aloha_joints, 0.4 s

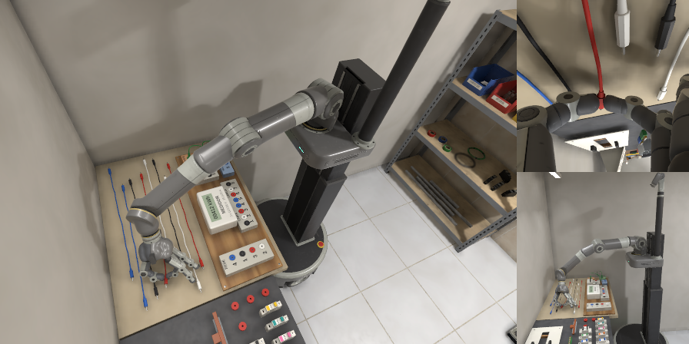R joints -18 83 -18 49 41 68 155, 750 257 890, -3 49 -87, -96 21 15, 4, tips 0 -17 158, 30 107 171, 0 11 161, -30 94 176. Torso joints 963. Base. Camera 700 675 1952, -34 -55 -76, -91 41 11
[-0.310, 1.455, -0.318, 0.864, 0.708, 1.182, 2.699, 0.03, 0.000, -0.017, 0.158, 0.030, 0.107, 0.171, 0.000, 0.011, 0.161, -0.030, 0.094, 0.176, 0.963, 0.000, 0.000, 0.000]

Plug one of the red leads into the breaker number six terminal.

[-0.312, 1.439, -0.317, 0.883, 0.708, 1.182, 2.694, 0.00, 0.000, -0.012, 0.156, 0.030, 0.108, 0.170, 0.000, 0.003, 0.157, -0.030, 0.094, 0.176, 0.963, 0.000, 0.000, 0.000]
